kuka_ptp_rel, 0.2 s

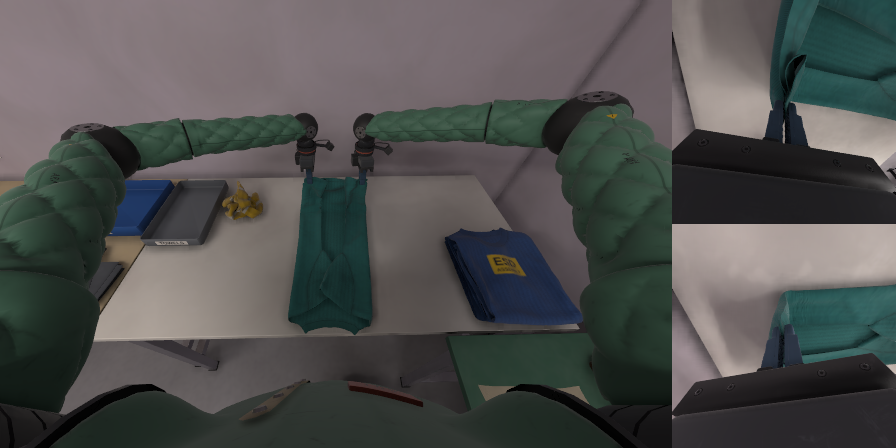R joints 92 30 -108 87 94 -75 138, 852 -102 165, -5 -1 -100, -99 -15 5, 4. L joints 85 31 -97 87 88 -81 -33, 859 103 163, -5 0 -100, -100 -1 5, 5. Torso joints 769. Base. Head 0 49. Camera 146 0 725, 65 0 -76, 0 -100 0

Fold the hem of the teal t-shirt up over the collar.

R: PTP_REL {A1 1.82, A2 1.98, A3 -0.43, A4 5.57, A5 -0.25, A6 -0.21, A7 0.53}
R: GRIP(0.0)
L: PTP_REL {A1 1.25, A2 2.21, A3 -0.19, A4 5.60, A5 0.33, A6 -0.60, A7 3.29}
L: GRIP(7.0)
SET_torso({t1 -1.6})
